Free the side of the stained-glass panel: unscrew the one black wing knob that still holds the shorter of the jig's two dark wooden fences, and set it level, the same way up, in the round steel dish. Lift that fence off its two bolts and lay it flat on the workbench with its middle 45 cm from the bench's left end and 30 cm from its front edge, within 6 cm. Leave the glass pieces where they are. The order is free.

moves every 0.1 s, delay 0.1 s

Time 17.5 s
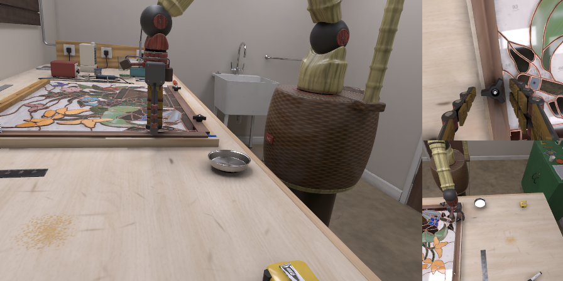C518 R463561465500600500492500600063e532419498

R500498504500557501500
R501498503500557500500
R501498502500557500500
R501499501500557500500
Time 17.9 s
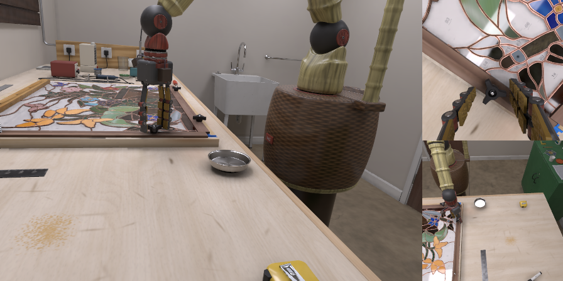C518 R463561467500600500575500566063e532418499

R501498501500557500500
R501498501500557500500
R501498501500557500500
R501498501500557500500
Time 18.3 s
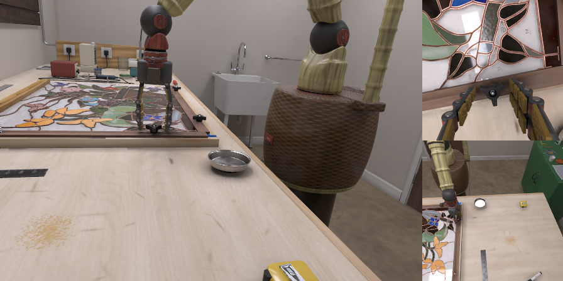C518 R463561466500600500599500488063e532418499

R501498501500557500500
R501498501500557500500
R501499502500557500500
R501499502500557500500
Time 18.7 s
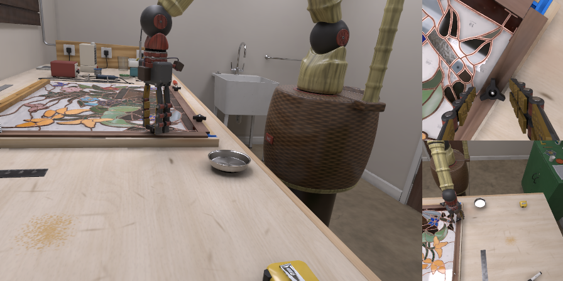C518 R463561467500600500558500418063e532418499

R501498501500557500500
R501498501500557500500
R501498502500557500500
R502498504500557500500
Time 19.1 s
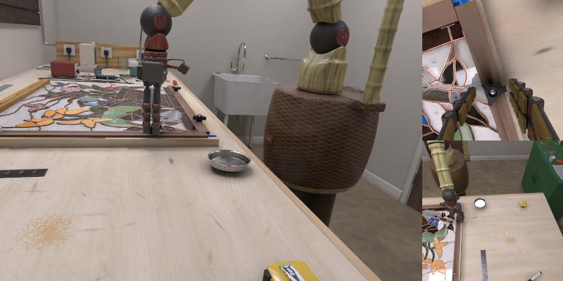C518 R463561467500600500489500401063e532418499

R504498504500557500500
R504498503500543500500
R503498501500520500500
hold
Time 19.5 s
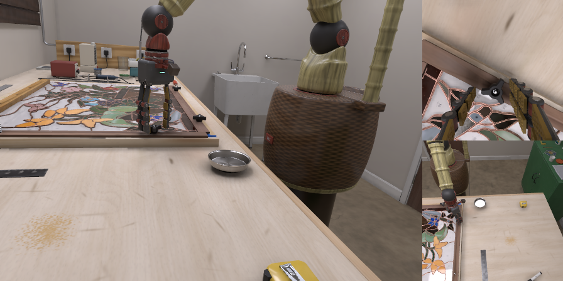C518 R464561467500600500427500432063e532418499

R501499501
hold
hold
hold
hold
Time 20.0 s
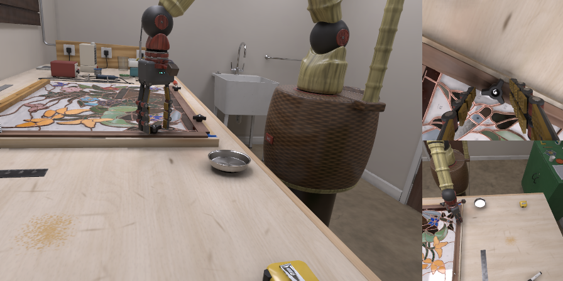C518 R464561467500600500427501431063e532418499

R501498502
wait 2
R501498501499501501468
hold
R502498501500500500500
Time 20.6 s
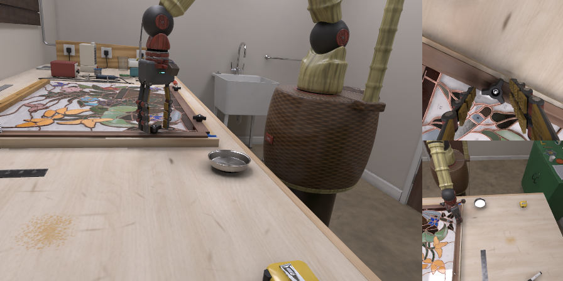C518 R464561468500600500427499432063e532418499

hold
hold
hold
hold
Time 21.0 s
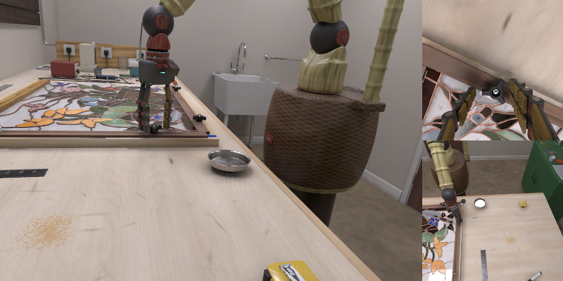C518 R464561467500600500427500432063e533418499

hold
hold
hold
hold
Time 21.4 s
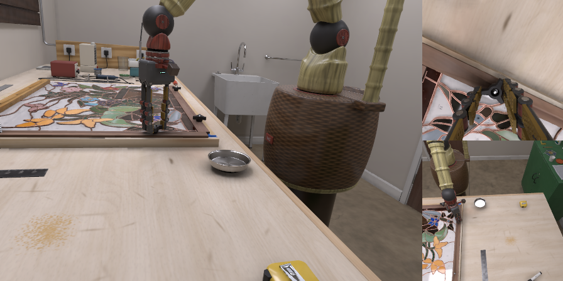C518 R464561467500600500427500432040e533418499

hold
hold
hold
hold
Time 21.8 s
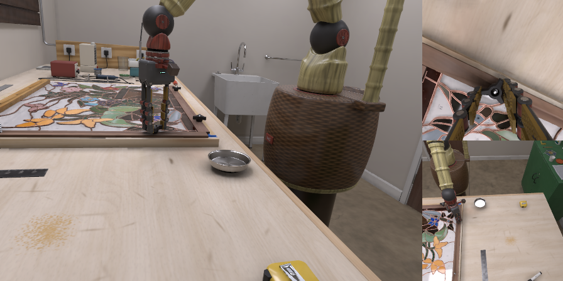C518 R464561467500600500427500432039e533418499

R500498502500485500500
R499498503500463500500
R498498503500448500500
R498498503500443500500
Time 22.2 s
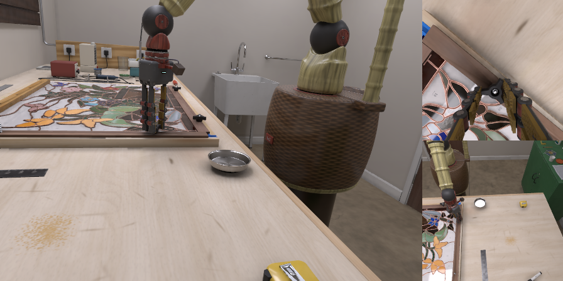C518 R464561468500600500464500407039e532418499

R499498502500443500500
R499498502500443500500
R498498502500442500500
R498498501500442500500
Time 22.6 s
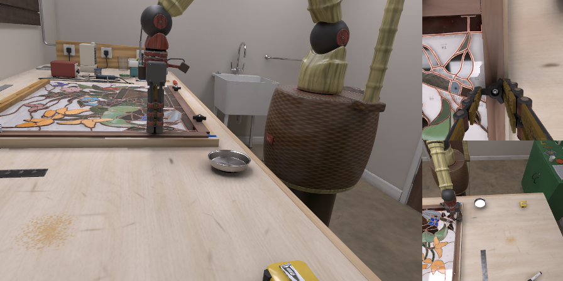C518 R463561467500600500545500411039e532418499

R498498501500443500500
R499498501500443500500
R499498501500442500500
R499498501500442500500
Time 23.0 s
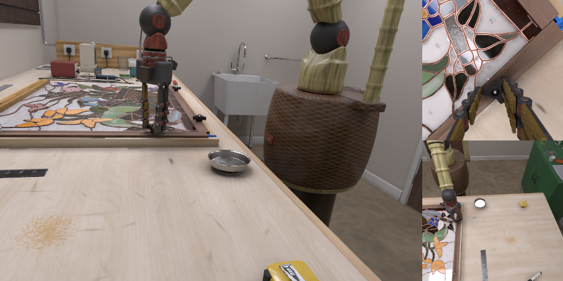C518 R462561467500600500597500474039e532419499

R500498501500443500500
R501498501500443500500
R501498501500442500500
R501498501500442500500
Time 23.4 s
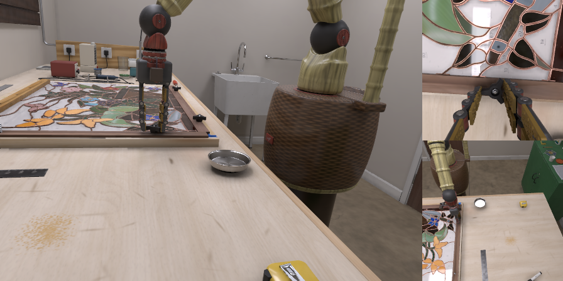C518 R462561466500600500589500545039e532419499

R502498502500442500500
R502497502500442500500
R502497502500443500500
R502496503500443500500
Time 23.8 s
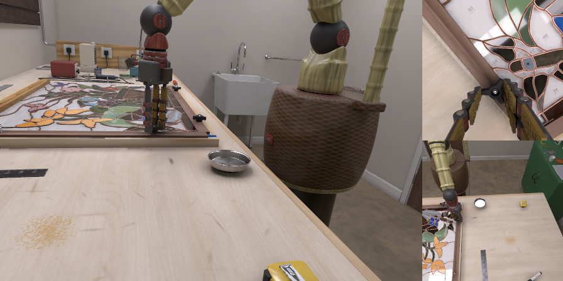C518 R463561465500600500526500597039e532418498

R502496503500457500500
R501496503500479500500
hold
R500496502
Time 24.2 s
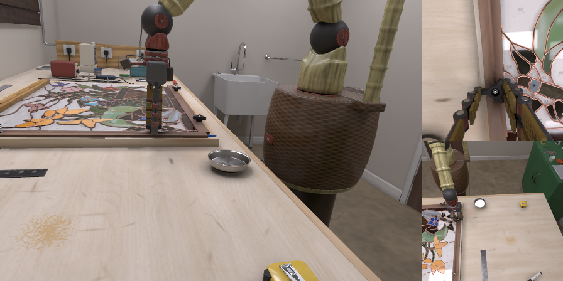C518 R464561465500600500477500597039e533418498

R501498501500500500500
hold
hold
hold
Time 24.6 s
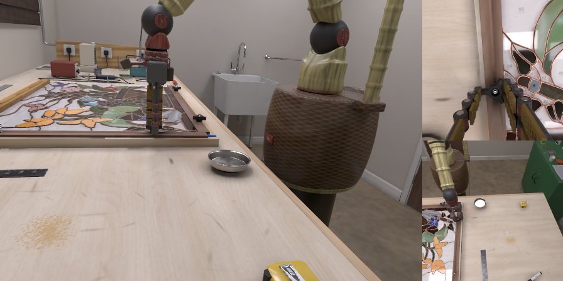C518 R464561465500600500477500597039e533418498

hold
R501498501500500500523
hold
hold
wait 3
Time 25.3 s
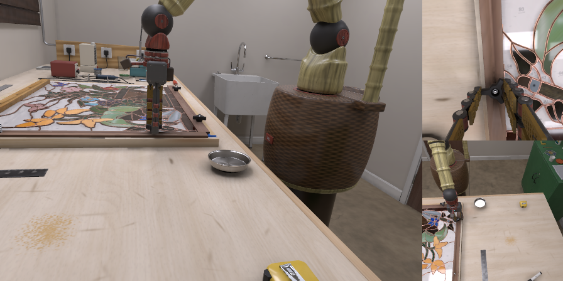C518 R464561465500600500476500597046e533418498

hold
hold
hold
hold
R500498502500511500500
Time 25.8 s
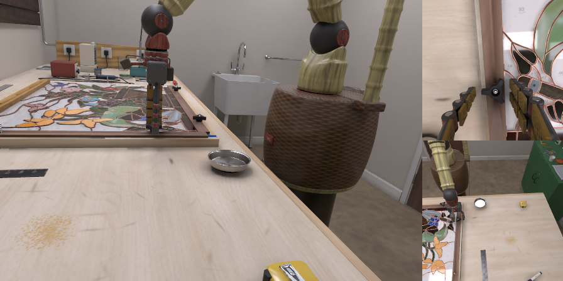C518 R464561465500600500476500597063e533418498

R499499504500533500500
R499499505500550500500
R500498504500557500500
R501498503500557500500
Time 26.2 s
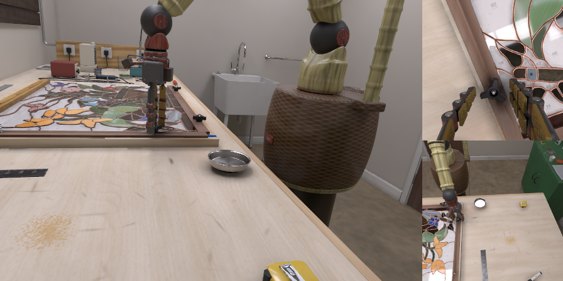C518 R463561466500600500518500598063e532418499

R501498502500557500500
R501498501500557500500
R501498501500557500500
R501498501500557500500
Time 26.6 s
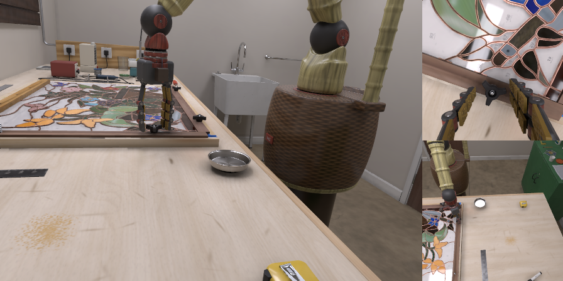C518 R463561467500600500585500553063e532418499

R501498501500557500500
R501498501500557500500
R501499501500557500500
R501499501500557500500
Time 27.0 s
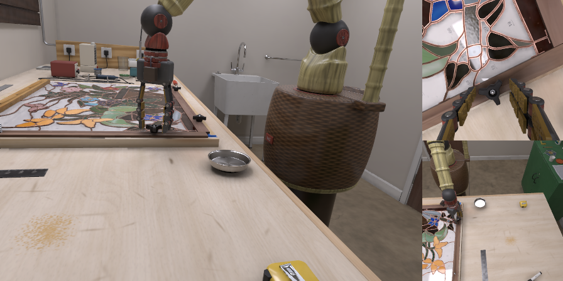C518 R463561467500600500593500462063e532418499

R501498502500557500500
R501498502500557500500
R501498501500558500500
R501498501500558500500
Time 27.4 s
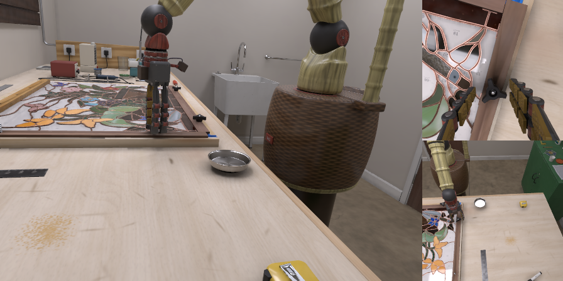C518 R463561467500600500544500410063e532418499

R501498502500557500500
R502498503499557500500
R503498504499557500500
R504498503500546500500
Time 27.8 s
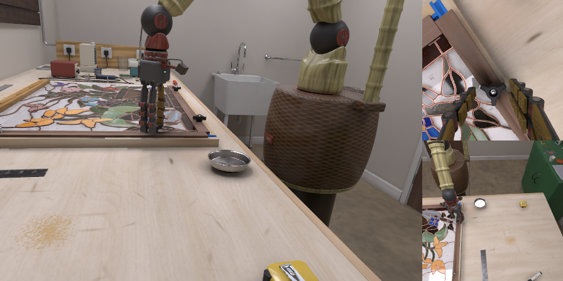C518 R463561467500600500452500412063e533418499

R503499502500524500500
R502499501500507500500
hold
hold
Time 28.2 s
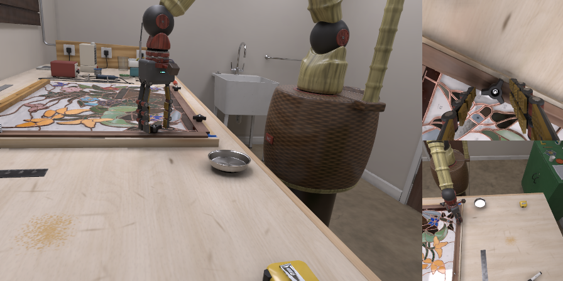C518 R464561467500600500427500432063e533418499

R501498501500500500468
hold
hold
hold
hold
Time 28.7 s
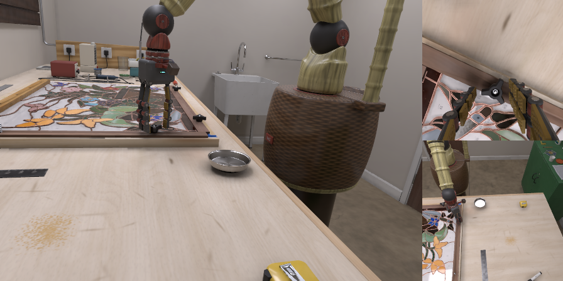C518 R464561467500600500427500432054e533418499

hold
hold
hold
hold
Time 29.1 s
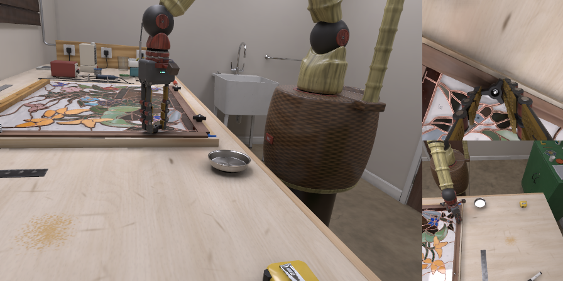C518 R464561467500600500427500432040e533418499

hold
R500499502500489500500
R500498502500467500500
R499498503500450500500
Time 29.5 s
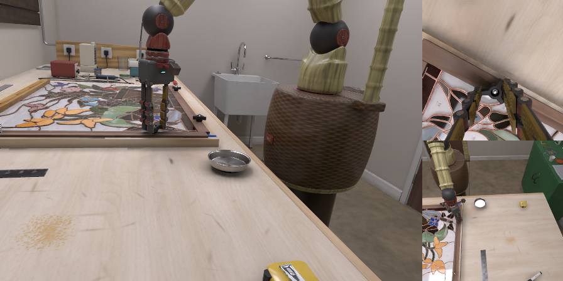C518 R464561467500600500436500423039e533418499

R499498503500444500500
R498498502500443500500
R498498502500443500500
R498498501500443500500
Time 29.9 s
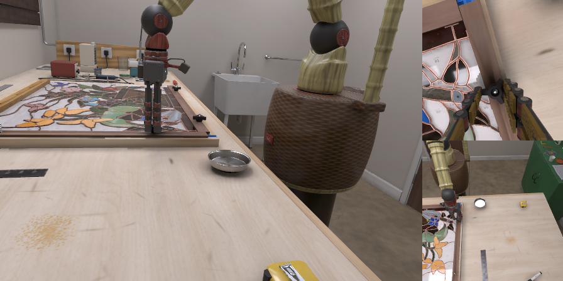C518 R463561468500600500511500401039e532418499

R499498501500443500500
R499498501500442500500
R499498500500442500500
R499498500500443500500
